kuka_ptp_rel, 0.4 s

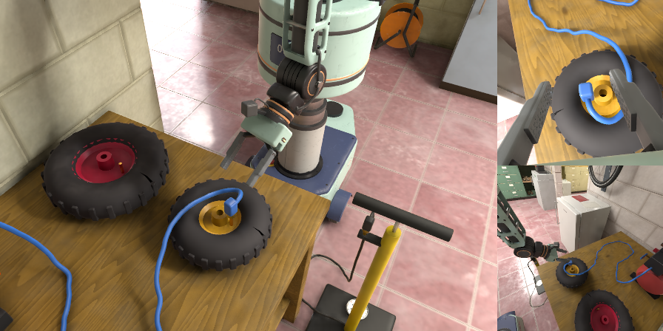R joints -16 54 2 118 -145 49 -6, 630 93 810, 79 -19 -59, -24 -97 -1, 60. Torso joints 141. Camera 1104 377 1412, -61 -33 -72, -48 87 1

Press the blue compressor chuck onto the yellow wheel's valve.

END
